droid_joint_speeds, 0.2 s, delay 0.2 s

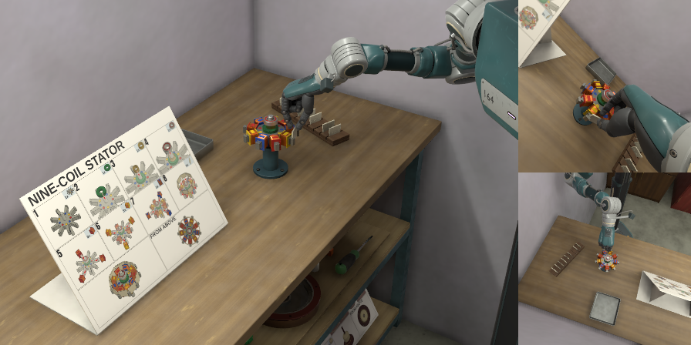R joints -36 40 32 131 21 -74 46, 340 -436 946, 6 -5 -100, 78 -62 8, 0, tips 15 38 124, 16 58 126, 6 45 64, -10 42 58, -22 41 52. Torso joints 784. Base. Camera 895 1049 1858, -25 -80 -55, -95 30 -1

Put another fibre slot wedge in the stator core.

[-0.22, -0.25, 0.40, -0.06, 0.18, 0.14, -0.07, 0.96, 0.000, 0.000, 0.000, 0.000, 0.000, 0.000, 0.000, -0.002, 0.005, 0.000, -0.003, 0.011, 0.002, -0.001, 0.007, 0.000, 0.000, 0.000, 0.00]
